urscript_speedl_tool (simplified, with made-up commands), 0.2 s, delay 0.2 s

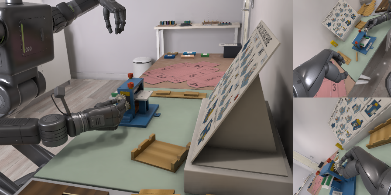R -103 309 815, 32 0 95, 95 0 -32, 3, tips 15 33 124, 17 58 125, 6 44 67, -9 40 60, -20 38 55. L -142 128 1187, 0 100 0, -75 0 66, 29, tips 15 -25 124, 23 -69 126, 6 -69 125, -10 -40 66, -21 -39 59. Base. Camera 402, -2 34 94, 100 5 0

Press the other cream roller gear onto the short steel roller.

right: speedl(in_tool([-0.002, 0.005, 0.002, 0.00, 0.00, 0.00]), a=5)
right: rq_move(255)
right: set_thumb([0.000, 0.000, 0.000])
right: set_index([0.000, 0.000, 0.000])
right: set_middle([0.000, 0.000, 0.000])
right: set_ring([0.000, 0.000, 0.000])
right: set_little([0.000, 0.000, 0.000])
left: speedl(in_tool([0.000, 0.000, 0.000, 0.00, 0.00, 0.00]), a=5)
left: rq_move(178)
left: set_thumb([0.000, 0.000, 0.000])
left: set_index([0.000, 0.000, 0.000])
left: set_middle([0.000, 0.000, 0.000])
left: set_ring([0.000, 0.000, 0.000])
left: set_little([0.000, 0.000, 0.000])
set_base([0.000, 0.000, 0.00])
